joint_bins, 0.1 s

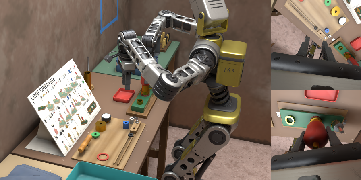R joints 94 23 -97 114 -89 83 71, 347 -34 144, 0 0 -100, 34 -94 0, 55. L joints 112 78 -88 119 106 -108 -104, 336 333 287, 0 0 -100, 53 -85 0, 36. Torso joints 396. Base. Camera -106 1689 1021, 25 -85 -47, -95 -30 4

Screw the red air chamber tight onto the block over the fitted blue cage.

130 128 126 128 129 126 169 102 128 128 128 128 128 128 128 82 127 128 128 128
